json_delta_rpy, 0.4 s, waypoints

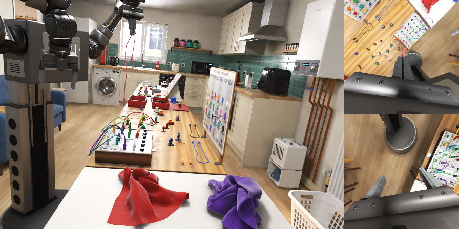R 396 -257 1081, -25 14 -96, 50 87 0, 90. L 422 156 1319, 22 -14 -97, -52 -85 0, 2. Base. Camera 1100 -863 1215, -37 90 -23, 91 40 10

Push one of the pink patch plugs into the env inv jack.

{"right": {"position": {"x": 0.2, "y": 0.0, "z": -0.1}, "rotation": {"roll": 0.0, "pitch": 0.0, "yaw": -0.1}}, "left": {"position": {"x": 0.0, "y": 0.0, "z": 0.1}, "grip": 0.00}, "base": {"forward": 11.1, "left": 0.0, "turn_left": 0.0}}
